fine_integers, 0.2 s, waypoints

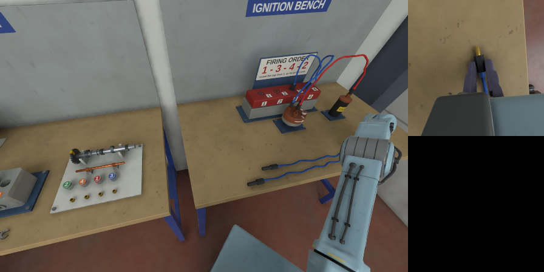R 834 -161 16, 40 -39 -83, -69 -72 1, 15. Base. Camera 4 228 631, 54 36 -76, 56 -83 0
83426,-16115,1647,26094,-10453,7887,1517,0,0,0

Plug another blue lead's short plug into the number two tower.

83420,-15775,3754,26192,-10893,7918,42,-3,-8,0
